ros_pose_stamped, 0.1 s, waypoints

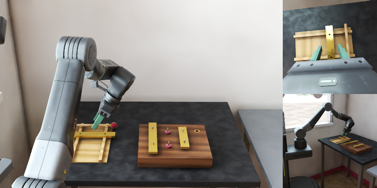R 673 70 878, -11 51 -85, 98 21 0, 54. Camera -633 -439 1644, 88 21 -42, 23 -97 -1
pose: {position: {x: 0.6726, y: 0.0696, z: 0.8784}, orientation: {x: -0.603, y: -0.749, z: -0.171, w: 0.213}}
gripper: {position: 0.0542}

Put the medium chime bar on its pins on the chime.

pose: {position: {x: 0.6719, y: 0.0723, z: 0.8686}, orientation: {x: -0.603, y: -0.749, z: -0.170, w: 0.213}}
